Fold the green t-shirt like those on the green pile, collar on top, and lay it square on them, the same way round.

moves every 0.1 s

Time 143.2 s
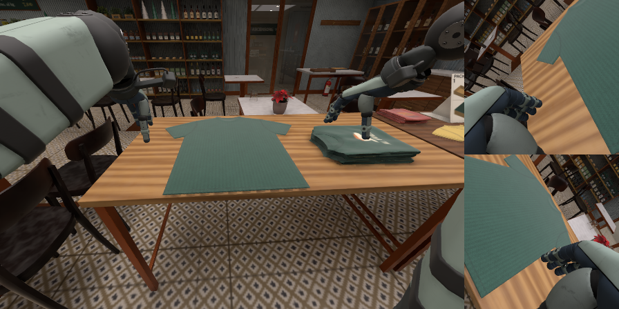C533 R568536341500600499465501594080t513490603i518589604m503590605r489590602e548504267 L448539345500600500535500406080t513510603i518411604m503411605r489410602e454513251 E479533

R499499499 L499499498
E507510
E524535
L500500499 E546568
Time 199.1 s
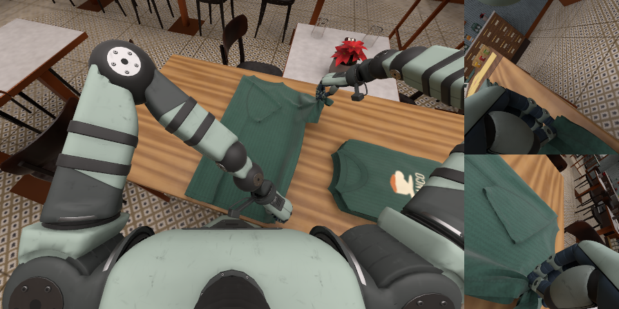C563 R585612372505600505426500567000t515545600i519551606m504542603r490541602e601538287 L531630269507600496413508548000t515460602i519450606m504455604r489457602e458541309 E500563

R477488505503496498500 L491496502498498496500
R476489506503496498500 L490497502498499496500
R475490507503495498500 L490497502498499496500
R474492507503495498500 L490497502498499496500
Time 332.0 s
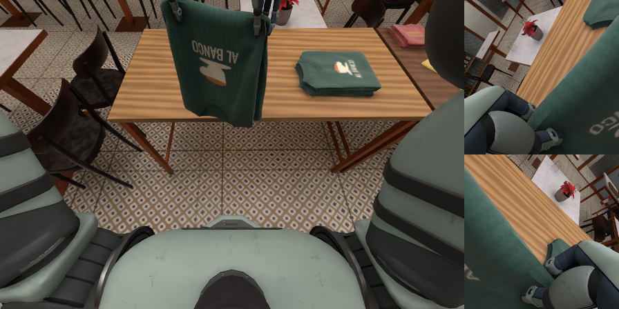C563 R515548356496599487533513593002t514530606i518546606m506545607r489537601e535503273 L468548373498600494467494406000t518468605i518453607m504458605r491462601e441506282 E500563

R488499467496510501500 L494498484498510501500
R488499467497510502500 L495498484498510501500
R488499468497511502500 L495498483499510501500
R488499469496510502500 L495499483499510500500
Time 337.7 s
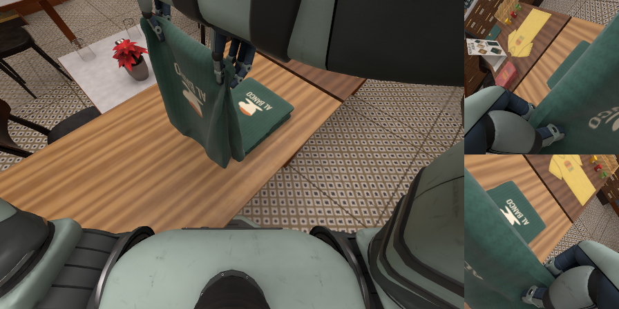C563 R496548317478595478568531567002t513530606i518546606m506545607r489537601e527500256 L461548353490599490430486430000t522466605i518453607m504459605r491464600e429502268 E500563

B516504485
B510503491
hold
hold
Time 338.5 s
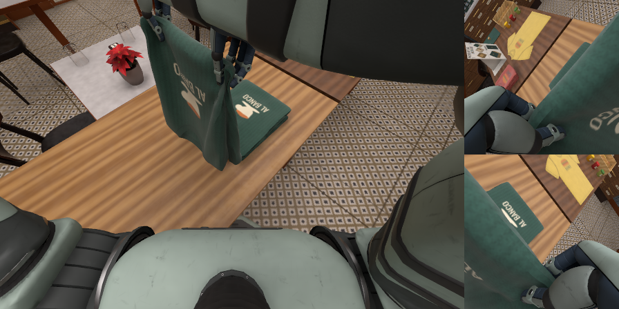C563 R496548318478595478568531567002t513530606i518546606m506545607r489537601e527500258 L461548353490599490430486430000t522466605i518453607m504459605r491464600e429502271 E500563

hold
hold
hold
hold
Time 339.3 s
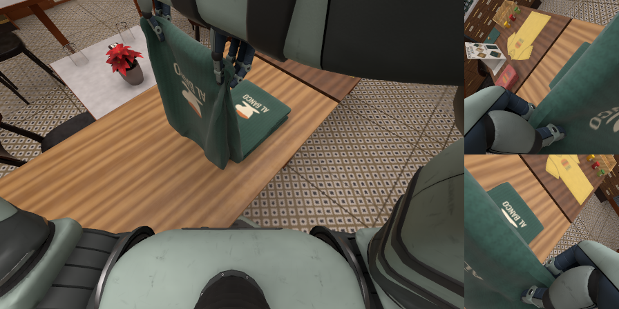C563 R496548318478595478568531567002t513530606i518546606m506545607r489537601e527500258 L461548353490599490430486430000t522466605i518453607m504459605r491464600e429502271 E500563

hold
hold
hold
hold
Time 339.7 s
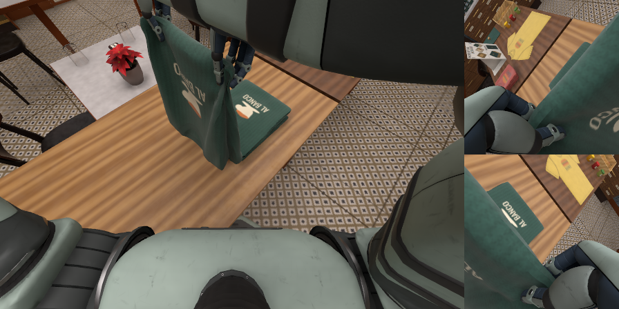C563 R496548318478595478568531567002t513530606i518546606m506545607r489537601e527500258 L461548353490599490430486430000t522466605i518453607m504459605r491464600e429502271 E500563

hold
hold
hold
hold
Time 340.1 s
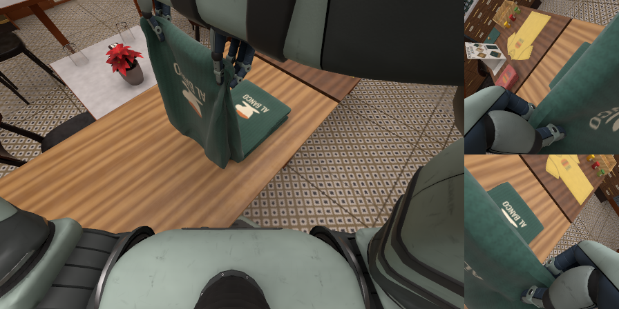C563 R496548318478595478568531567002t513530606i518546606m506545607r489537601e527500258 L461548353490599490430486430000t522466605i518453607m504459605r491464600e429502271 E500563

hold
hold
hold
hold
hold
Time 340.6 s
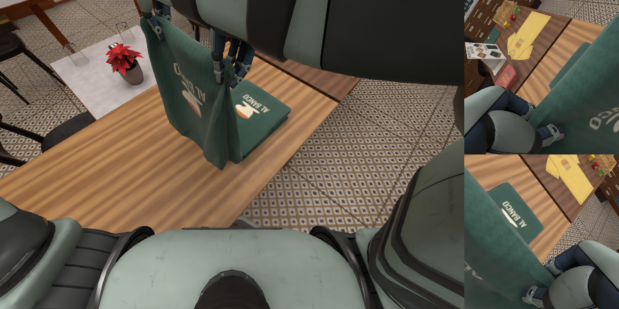C563 R496548318478595478568531567002t513530606i518546606m506545607r489537601e527500258 L461548353490599490430486430000t522466605i518453607m504459605r491464600e429502271 E500563

R503503500 L502503500
R504507501 L503507501
R505510503e511498507 L504510502
R505511503500499501500e511498506 L505511502
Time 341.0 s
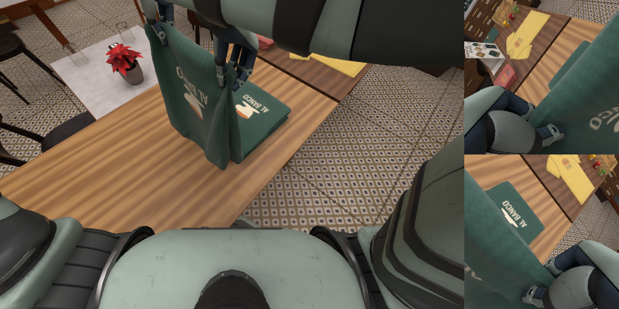C563 R497551319478595478568531567002t513530606i518546606m506545607r489537601e530500260 L462551354490599490430486430000t522466605i518453607m504459605r491464600e429503272 E500563

R506512503 L506511503500499501500
R506512503 L506512503
R507513505 L507513504
R508514506500499500500 L507514505499500500500
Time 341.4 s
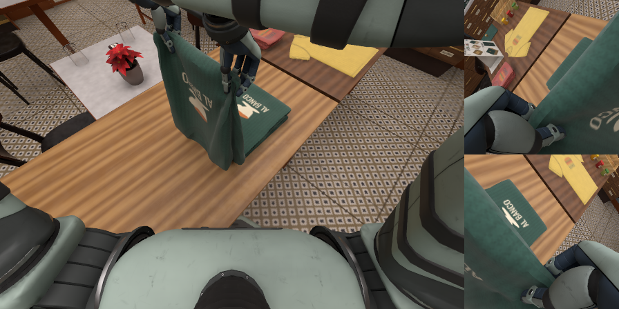C563 R499557322478595478567531567002t513530606i518546606m506545607r489537601e535499264 L464557356489599489431485430000t522466605i518453607m504459605r491464600e430503275 E500563

R509514507 L508513507
R510514507 L510514508
R512514509 L512514509500499501500
R513514510 L512514510
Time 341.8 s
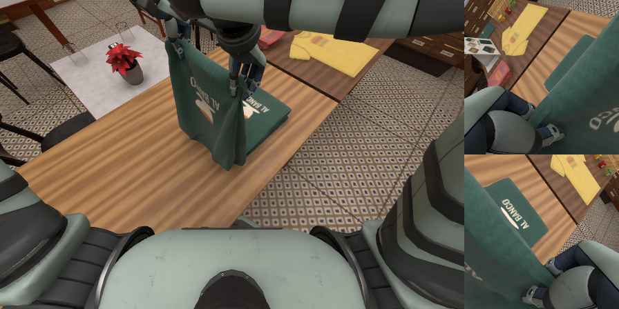C563 R504563326479595478567531568002t513531606i518546606m506545607r489537601e539500269 L468563360489599488431484429000t522466605i518453607m504459605r491464600e432506279 E500563

R514514511 L513513511499500501500
R514514512 L514513512
R514514512 L515514513499500501500
R514514512 L515514513
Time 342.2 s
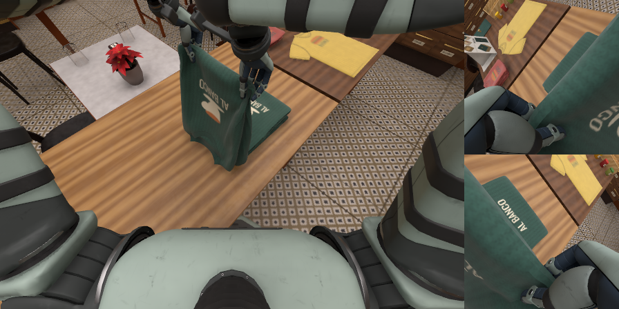C563 R509569331479595477567531568002t513531606i518546606m506545607r489537601e544502274 L474569366487598487431482430000t522466605i518453607m504459605r491464600e437509286 E500563

R514513512 L514513513500500501500
R514512512 L513512512500500501500
R514513512 L513512511499500501500
R513512511 L513512511
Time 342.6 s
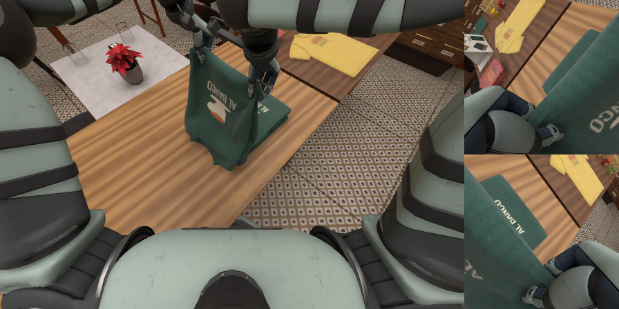C563 R515575337478595478567531568002t513531606i518546606m506545607r489537601e547504278 L479575371486598486431480430000t522466605i518453607m504459605r491464600e443514292 E500563

R513512511 L513512512
R512511510 L512511511500500501500
R511510510 L511510510
R511509509 L510509509500500501500
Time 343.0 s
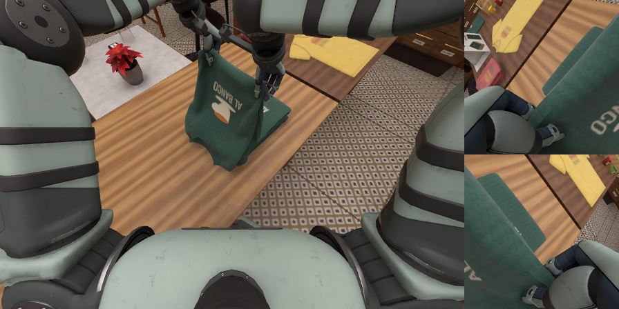C563 R520580342478595478567531568002t513531606i518546606m506545607r489537601e549506282 L484580377485598485432479430000t522466605i518453607m504459605r491464600e448520298 E500563

R510508508 L509508508
R509507507 L509507508499500500500
R508506507 L508506507
R507506506 L507506506
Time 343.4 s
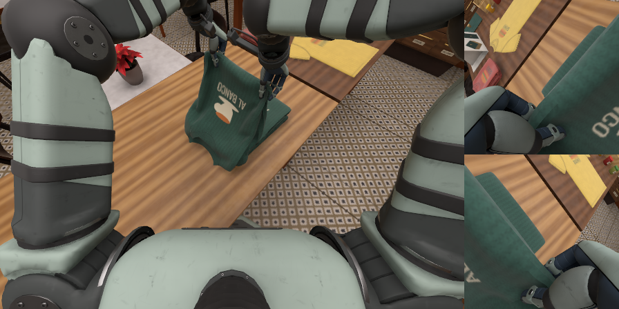C563 R523583345478595478567531568002t513531606i518546606m506545607r489536601e551508284 L488583380485598484432478431000t522466605i518453607m504459605r491464600e452526302 E500563

R504503503 L504503503500500501500
hold
R500499498
hold
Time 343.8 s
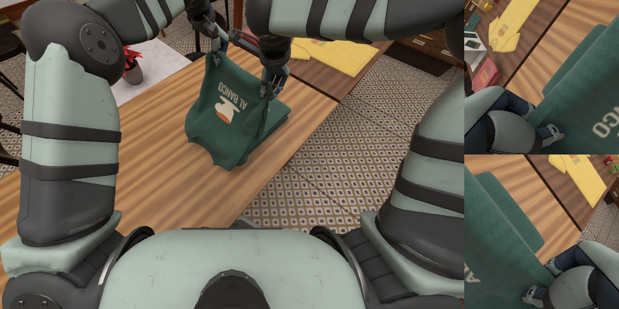C563 R524584346478595478567531568002t513531606i518546606m506545607r489536601e551508285 L488584381484597484432477431000t522466605i518453607m504459605r491464600e454528303 E500563

hold
hold
L499500499
R499499499 L499500498
hold
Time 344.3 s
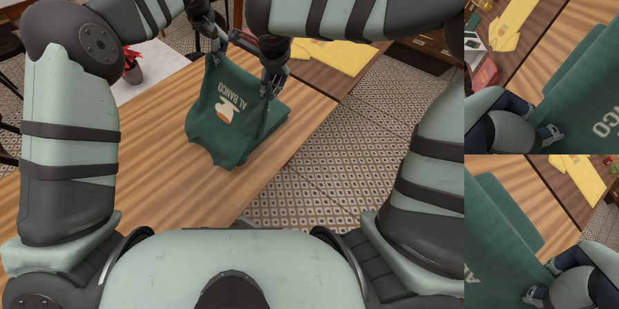C563 R524584346478595478567531568002t513531606i518546606m506545607r489536601e551508285 L488584381484597484432477431000t522466605i518453607m504459605r491464600e454528303 E500563

hold
hold
R500500499
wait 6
R500499498 L499499498 B501499500
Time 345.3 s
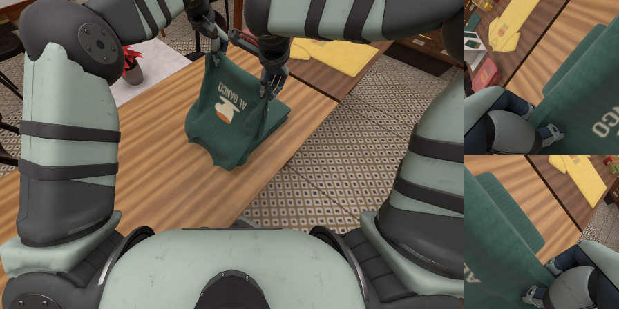C563 R524584346478595478567531568002t513531606i518546606m506545607r489536601e551509285 L488584381484597484432477431000t522466605i518453607m504459605r491464600e454527303 E500563

R499499497 L498499497
R498499496 L498499496 B502498500
R498499496 L498499495 B503497501
R497499495 L497499495 B504496501
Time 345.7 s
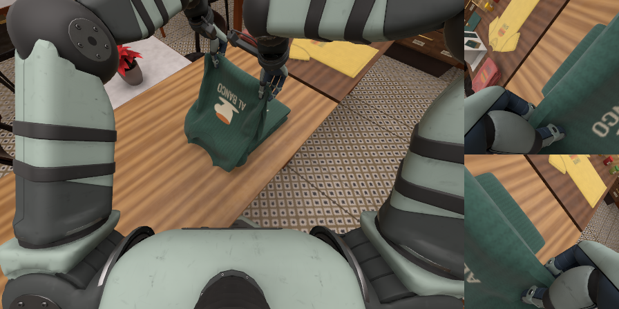C563 R523584345478595478567531568002t513531606i518546606m506545607r489536601e551508285 L487584380484597484432477431000t522466605i518453607m504459605r491464600e453526302 E500563

R497500494 L497500495 B504496501
R496500493 L496500493 B505495501
R496499492 L495499492 B506494501
R495499492 L495498492 B507493501
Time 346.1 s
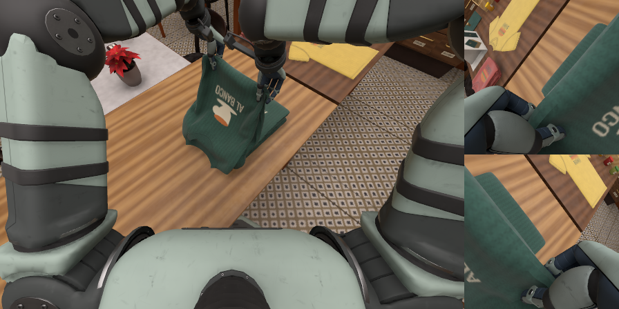C563 R521584343478595478567531568002t513531606i518546606m506545607r489536601e550508284 L485584378484597484432477430000t522466605i518453607m504459605r491464600e450524300 E500563

R495499492 L495499492 B508493501
R494500491 L494499491 B508492501
R493500490 L494499490500501500500 B509492501
R492499489 L493499489 B509491502
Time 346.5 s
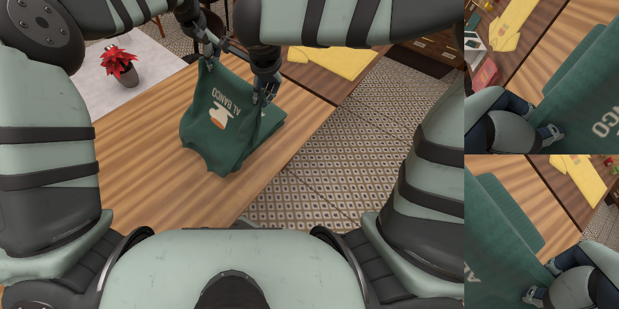C563 R518584339478595478567531568002t513531606i518546606m506545607r489536601e550507283 L483584374484597484431477431000t522466605i518453607m504459605r491464600e447520298 E500563

R492499488 L493499489 B510491502
R492500488500501501500 L492499489 B510490502
R492499488 L492499488 B511490502
R491499488 L492499488 B511489502
